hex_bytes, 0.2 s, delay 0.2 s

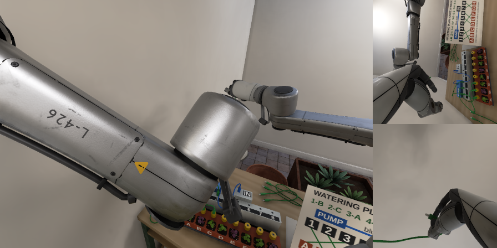R 216 201 671, 10 28 96, -93 -30 19, 0, tips 18 41 121, 19 62 123, 7 49 67, -11 47 60. L 65 272 292, -33 80 49, -87 -5 -50, 14, tips 15 -29 134, 16 -73 136, 6 -46 80, -11 -44 71. Base. Head -28 28. Camera 737, 0 47 88, 100 0 0

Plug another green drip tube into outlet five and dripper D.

85D95A6636E27DB728FFF800800800800800800800800800800800800800800800800800800DC0800800800800800800800800800800800800800800800800800
